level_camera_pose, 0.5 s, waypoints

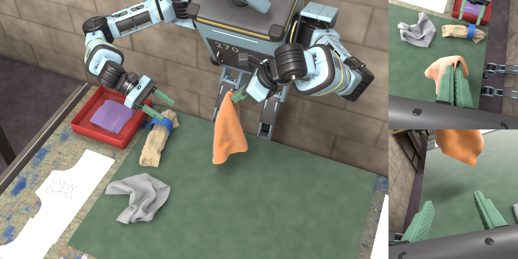R -130 1117 1058, 83 39 -41, -45 1 -89, 61. L 84 916 910, -56 79 26, 40 -1 92, 2. Base. Camera 2158, -3 75 66, 100 3 0
R467779515583539459455501411061 L521729478444579526540499592002 B500500500

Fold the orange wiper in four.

R469779511585531457455501411061 L521724481440575530544500590000
